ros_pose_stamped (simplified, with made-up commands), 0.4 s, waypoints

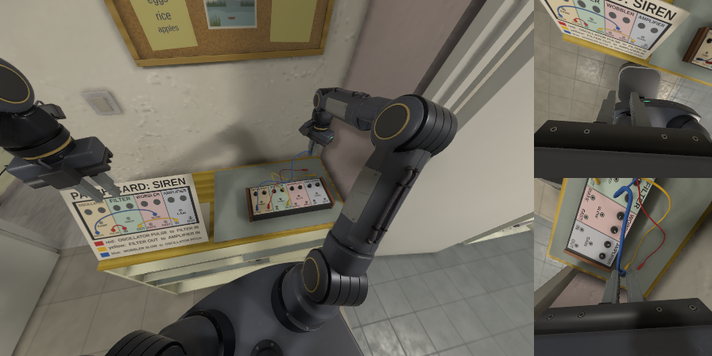R 480 -416 241, 1 1 -100, 94 34 2, 9. L 374 205 430, 0 0 -100, 0 -100 0, 22. Base. Camera 43 -30 745, 58 -24 -77, -39 -92 0
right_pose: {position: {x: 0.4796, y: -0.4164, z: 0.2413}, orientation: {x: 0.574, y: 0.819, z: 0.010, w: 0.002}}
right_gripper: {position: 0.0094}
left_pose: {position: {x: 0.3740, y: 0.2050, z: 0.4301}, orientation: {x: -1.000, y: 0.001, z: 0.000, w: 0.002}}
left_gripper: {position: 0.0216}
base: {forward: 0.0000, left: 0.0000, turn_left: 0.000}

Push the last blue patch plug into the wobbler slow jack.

right_pose: {position: {x: 0.4133, y: -0.3538, z: 0.2100}, orientation: {x: 0.575, y: 0.802, z: 0.097, w: -0.130}}
right_gripper: {position: 0.0005}
left_pose: {position: {x: 0.3742, y: 0.2052, z: 0.4300}, orientation: {x: -1.000, y: 0.000, z: 0.000, w: 0.000}}
base: {forward: -0.0001, left: -0.0001, turn_left: 0.000}
